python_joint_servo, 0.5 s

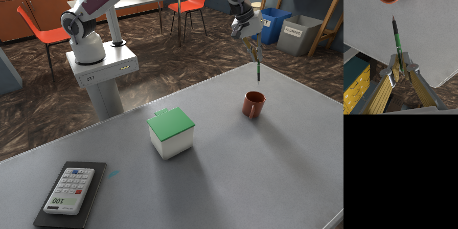R joints -45 54 56 7 43 101, 561 583 935, 26 38 -89, -80 -43 -42, 9. Camera 1040 -100 1335, -64 34 -69, 51 86 -5
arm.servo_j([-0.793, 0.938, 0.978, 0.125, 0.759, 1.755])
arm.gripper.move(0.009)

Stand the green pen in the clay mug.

arm.servo_j([-0.629, 0.895, 1.075, 0.522, 0.686, 1.711])
arm.gripper.move(0.000)
